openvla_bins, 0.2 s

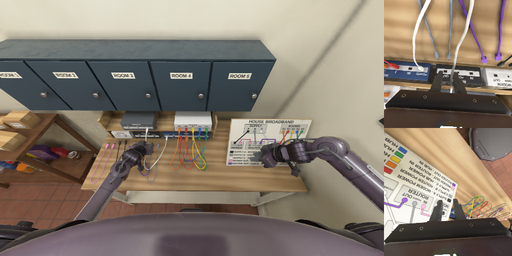R 308 143 631, -32 29 90, -71 55 -43, 25. L -269 101 793, 3 -17 99, -100 -2 2, 25. Base. Head 0 52. Camera 769, 0 -61 -79

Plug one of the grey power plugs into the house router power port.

128 128 128 128 128 128 58 130 132 150 130 123 125 49 128 128 128 128 128
